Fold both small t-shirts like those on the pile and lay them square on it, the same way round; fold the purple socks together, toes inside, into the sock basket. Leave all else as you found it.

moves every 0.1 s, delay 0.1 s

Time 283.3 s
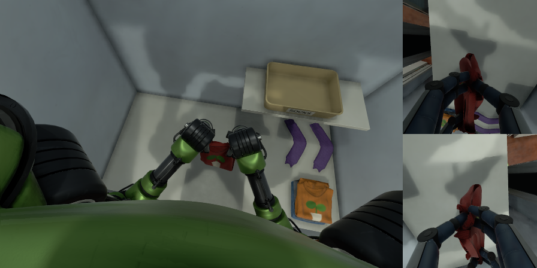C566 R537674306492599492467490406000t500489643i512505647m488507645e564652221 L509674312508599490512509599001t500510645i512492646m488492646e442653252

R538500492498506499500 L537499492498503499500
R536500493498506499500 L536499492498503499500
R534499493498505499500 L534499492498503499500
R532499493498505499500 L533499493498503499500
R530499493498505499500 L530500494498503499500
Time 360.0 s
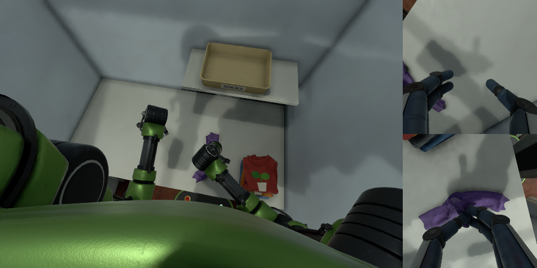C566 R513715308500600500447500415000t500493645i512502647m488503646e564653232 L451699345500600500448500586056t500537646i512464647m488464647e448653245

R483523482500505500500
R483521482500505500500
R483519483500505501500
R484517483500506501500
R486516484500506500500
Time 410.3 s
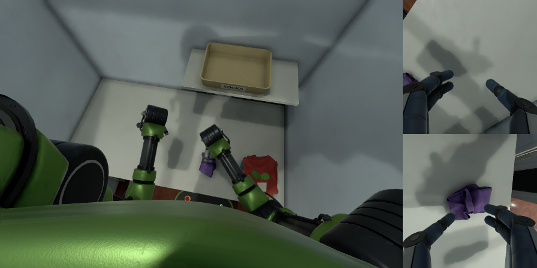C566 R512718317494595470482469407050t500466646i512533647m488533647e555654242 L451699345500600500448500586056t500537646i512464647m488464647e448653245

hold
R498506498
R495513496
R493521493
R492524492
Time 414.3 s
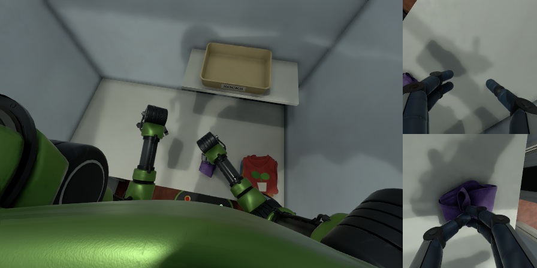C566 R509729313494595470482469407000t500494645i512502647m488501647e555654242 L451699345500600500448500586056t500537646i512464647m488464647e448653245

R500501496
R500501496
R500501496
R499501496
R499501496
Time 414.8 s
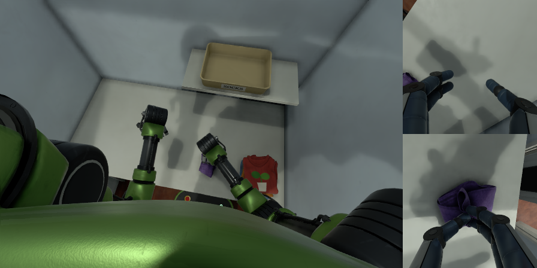C566 R509730312494595470482469407000t500494645i512502647m488501647e555654242 L451699345500600500448500586056t500537646i512464647m488464647e448653245

R499501496
R500501497
R500501497
hold
hold
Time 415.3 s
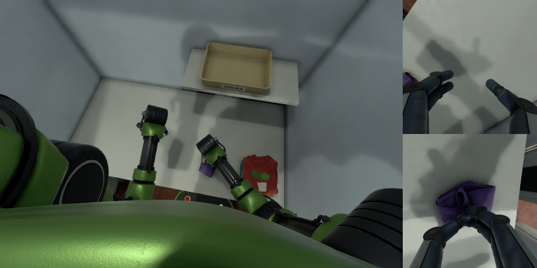C566 R509730311494595470482469407000t500494645i512502647m488501647e556654241 L451699345500600500448500586056t500537646i512464647m488464647e448653245

hold
R500500499
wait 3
R501495501504500499500
R501489503508500498500
R501484505512500498500
R502482505515500497500
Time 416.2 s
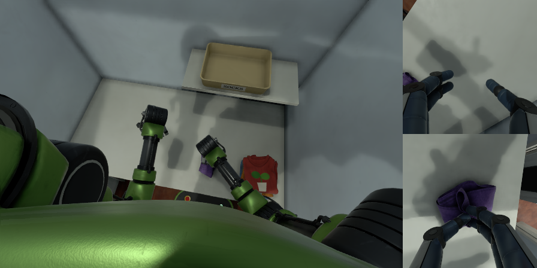C566 R509729311496597474482474405000t500494645i512502647m488501647e557654239 L451699345500600500448500586056t500537646i512464647m488464647e448653245

R502482505518500497500
R501483504519500497500t500527483
R501485503519500497500
R500487502518500497500
R500489501516500497500
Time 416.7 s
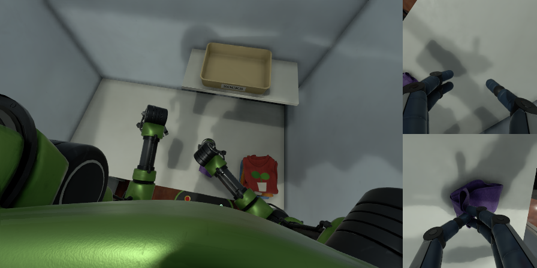C566 R509722314500600498482498402000t500494645i512502647m488501647e562654233 L451699345500600500448500586056t500537646i512464647m488464647e448653245

R500492499514500497500
R500495499
R501498499505500499500
hold
hold
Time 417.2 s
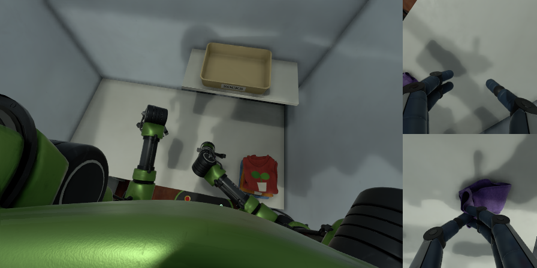C566 R509720315503599513482513403000t500494644i512502647m488501647e565653231 L451699345500600500448500586056t500537646i512464647m488464647e448653245

R500499499
hold
hold
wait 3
R500500499
hold
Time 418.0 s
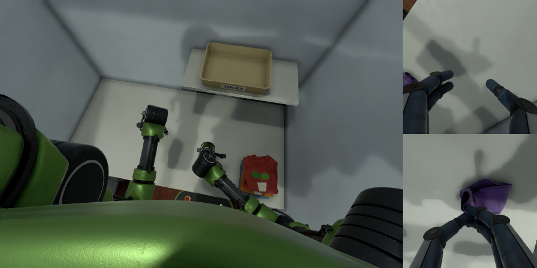C566 R509720315503599513482514403000t500494644i512502647m488501646e565653230 L451699345500600500448500586056t500537646i512464647m488464647e448653245

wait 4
R500498497503500500500
R499497496506500499500
R499496493509500498500
R499496492511500498500
R499497490513500498500
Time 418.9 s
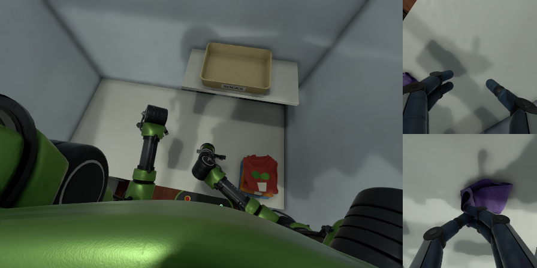C566 R509719314504598520482520404000t500495644i512502647m488501646e568653229 L451699345500600500448500586056t500537646i512464647m488464647e448653245

R499498489514500498500
R498500488515500497500
R498501487516500497500
R498504487516500497500
R498506486517500497500
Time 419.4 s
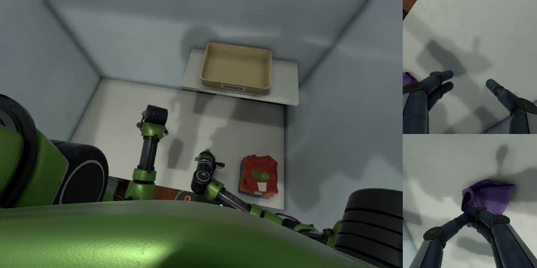C566 R508718310508592539483540410000t500495644i512502647m488501646e573652229 L451699345500600500448500586056t500537646i512464647m488464647e448653245

R498509486517500497500
R498511485517500497500
R498513485516500497500
R498514486515500498500
R498514487514500498500
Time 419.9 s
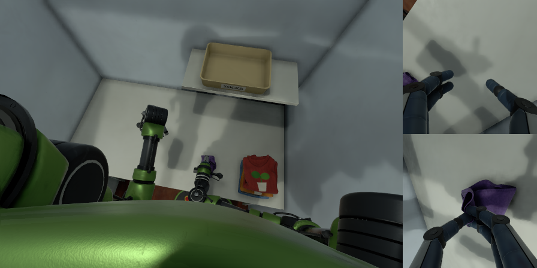C566 R508722305512580559485560422000t500495644i512502647m488501646e572653233 L451699345500600500448500586056t500537646i512464647m488464647e448653245

R498515488513500498500
R498515489511500498500
R498514491510500498500
R499510494
hold
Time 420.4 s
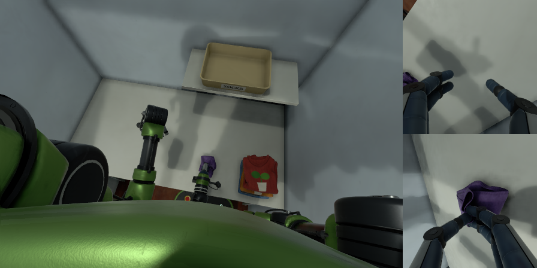C566 R507728301514568572487573433000t500495644i512502647m488501646e566653236 L451699345500600500448500586056t500537646i512464647m488464647e448653245

hold
R500500499
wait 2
R500500498
R500501496
R499502495
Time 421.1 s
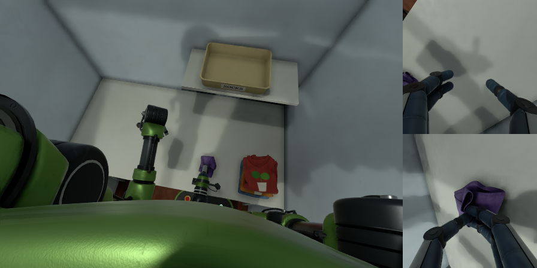C566 R507729301514567573488574434000t500495644i512502647m488501646e565654236 L451699345500600500448500586056t500537646i512464647m488464647e448653245

R499503495
R499502496
hold
hold
hold
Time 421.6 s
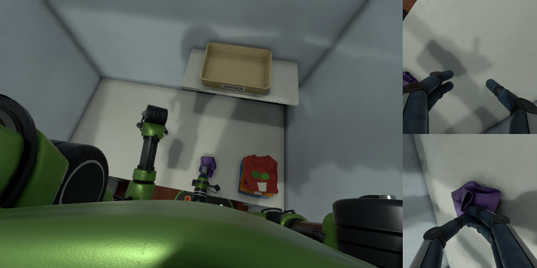C566 R507730299514567573488574434000t500495644i512502647m488501646e565654236 L451699345500600500448500586056t500537646i512464647m488464647e448653245

hold
Rt500525484i500477487m500478487
Rt500517489i500485491m500486491
R501499500t500501498i500502498m500503498
Rt500489501i500513500m500514500
Rt500487502i500515500m500516500
Rt500485503i500514500m500516501
Rt500493502i500507501m500507501
Rt500498501i500502501m500502501
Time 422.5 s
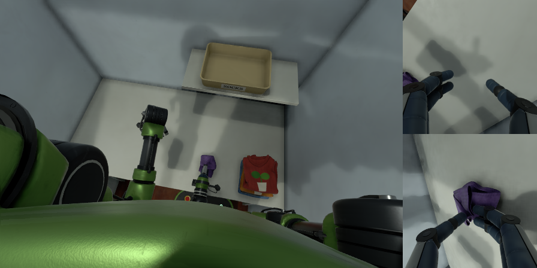C566 R507730300514567573488574434018t500482645i512517646m488517646e565654236 L451699345500600500448500586056t500537646i512464647m488464647e448653245

Rt500501500i500499500m500499500
R500499500
R500498501m500499500
R500497501
R500497502
R500497502
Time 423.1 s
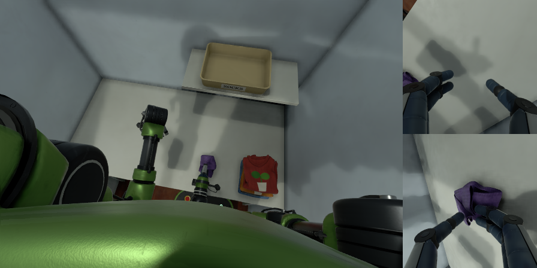C566 R507729300514567573488574434018t500482646i512517646m488517647e565654236 L451699345500600500448500586056t500537646i512464647m488464647e448653245

R501497501
R500498499
R500498496
R499499492
R499499489498500500500
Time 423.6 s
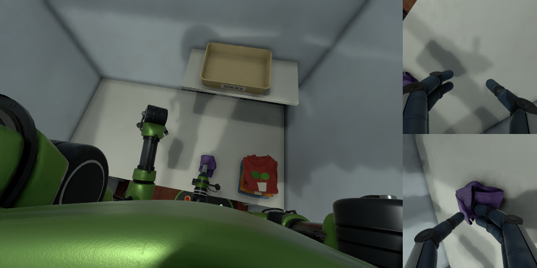C566 R507728300514567573488574434018t500482646i512517646m488517647e566653236 L451699345500600500448500586056t500537646i512464647m488464647e448653245

R498499487496500501500
R498497486493500501500
R498495486491500502500
R498493487489500502500
R498489489487500503500
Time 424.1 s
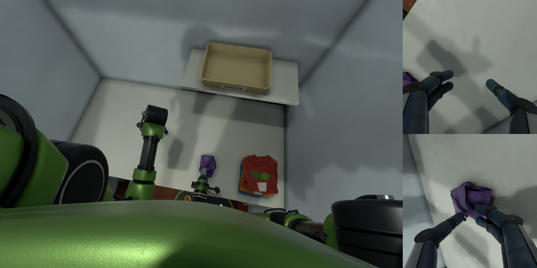C566 R506727294513574566486567427018t500482646i512517646m488517647e569653236 L451699345500600500448500586056t500537646i512464647m488464647e448653245

R498485491486500503500
R499481494484500503500
R500479497484500503500
R500484499488500502500
R500490500
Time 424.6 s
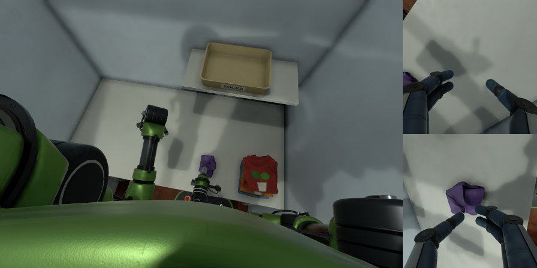C566 R505721292509586549484550415018t500482646i512517646m488517647e577652234 L451699345500600500448500586056t500537646i512464647m488464647e448653245

hold
hold
hold
R501499501499503502500t500496500i500504500m500504500
R502497504499506503500t500488500i500513500m500513500
R502496506498509505500t500480500i500521500m500521500
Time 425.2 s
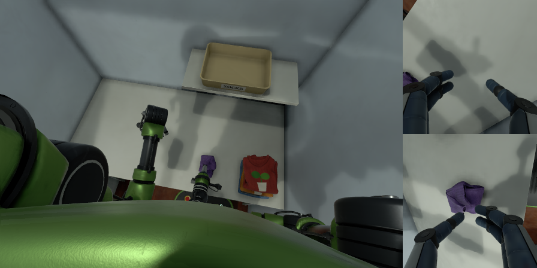C566 R505720292509588547483548414019t500481646i512517646m488517647e577652233 L451699345500600500448500586056t500537646i512464647m488464647e448653245

R502495508498511506500t500475500i500526500m500526500
R502495508497513507500t500473500i500527500m500528500
R503495509497514507500t500475500i500525500m500525500
R504496509497515508500
R504496509497516508500
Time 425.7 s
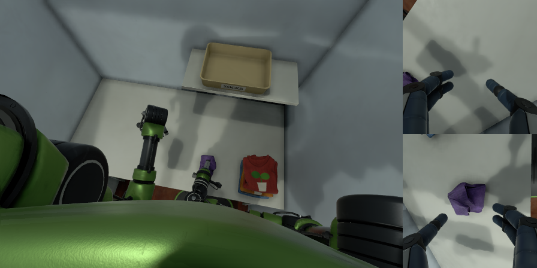C566 R506718296509590542464542417094t500444646i512555647m488555648e574652232 L451699345500600500448500586056t500537646i512464647m488464647e448653245

R504496509497517509500m500503499
R503497509497518509500
R503498508497519508500
R503499508497520508500
R503500508497521507500
